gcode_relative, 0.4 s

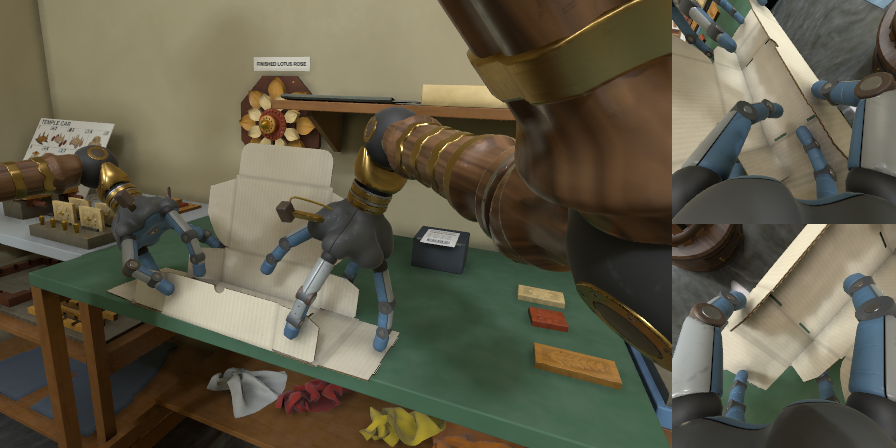R 629 -179 60, 2 35 -94, 100 -6 0, 156, tips 0 -82 186, 110 0 179, 0 93 184, -110 0 179. L 630 84 53, 2 -78 -63, -100 -2 -1, 151, tips 0 63 175, 15 0 178, -1 -108 177, -41 1 178. Base. Camera 81 -422 360, 89 37 -27, 39 -92 4

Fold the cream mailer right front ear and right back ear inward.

T1 G91 G1 X0.0 Y0.0 Z0.0 A0.0 B0.0 C0.0 S93.0
T1 M100 (thumb) 0.0 33.5 -0.5
T1 M100 (middle) -0.9 -19.7 1.6
T2 G91 G1 X0.0 Y0.0 Z0.0 A0.0 B0.0 C0.0 S145.9
T2 M100 (thumb) 0.0 10.0 1.2
T2 M100 (middle) 0.0 1.3 -0.1
T2 M100 (ring) 5.4 0.6 -0.9
